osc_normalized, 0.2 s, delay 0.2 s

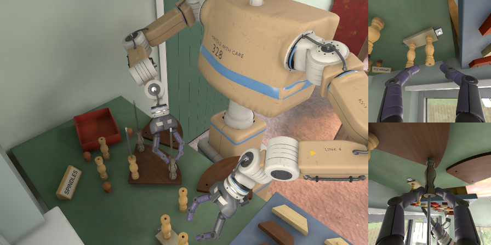R 389 76 126, 14 63 -77, -98 22 0, 18, tips 0 -17 145, 0 18 146. L 471 325 143, 63 -14 -77, 22 98 0, 42, tips 0 30 146, 0 -29 147. Base. Camera 687 590 802, -42 -62 -66, -83 56 0

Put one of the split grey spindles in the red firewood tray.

[-0.005, -0.001, 0.180, 0.000, 0.000, 0.000, 0.95, 0.000, 0.000, 0.000, 0.000, 0.000, 0.000, 0.000, 0.000, 0.000, 0.000, 0.000, 0.000, 0.33, 0.000, 0.000, 0.000, 0.000, 0.000, 0.000, 0.000, 0.000, 0.000]
